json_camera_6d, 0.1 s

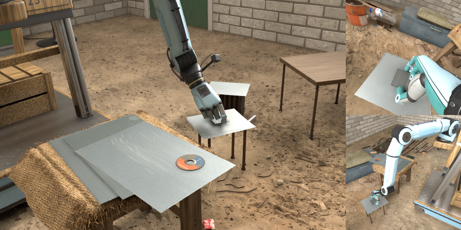R 161 14 1306, 37 78 51, 32 41 -85, 31, tips 15 16 110, 15 78 111, 6 45 62, -10 43 56, -22 42 51. Camera 796, -5 -90 -44
{"arm": {"position": [0.161, 0.014, 1.306], "rotation": [0.875, -0.475, 0.094, 0.316, 0.413, -0.854], "gripper": 0.031, "thumb": [0.015, 0.016, 0.110], "index": [0.015, 0.078, 0.111], "middle": [0.006, 0.045, 0.062], "ring": [-0.010, 0.043, 0.056], "little": [-0.022, 0.042, 0.051]}}

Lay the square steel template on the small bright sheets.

{"arm": {"position": [0.160, 0.022, 1.310], "rotation": [0.875, -0.474, 0.095, 0.317, 0.413, -0.854], "gripper": 0.016, "thumb": [0.015, 0.019, 0.110], "index": [0.016, 0.074, 0.110], "middle": [0.006, 0.045, 0.063], "ring": [-0.010, 0.043, 0.056], "little": [-0.021, 0.042, 0.051]}}
